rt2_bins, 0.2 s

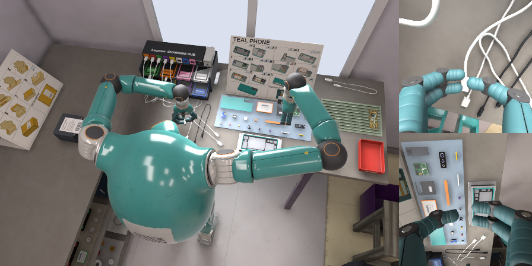R 360 -428 194, -1 0 -100, -100 -1 1, 18, tips 0 -18 129, 12 17 130, -12 17 131. L 354 32 33, -3 5 -100, 25 -97 -5, 4, tips 0 10 128, 12 -9 130, -12 -12 131. Base. Camera -354 -322 1348, 44 18 -88, 21 -97 -9

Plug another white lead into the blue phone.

0 128 128 128 128 128 128 218 128 128 128 128 128 128 128 128 128 137 125 132 133 129 181 255 128 128 128 128 128 128 128 128 128 128 128 128
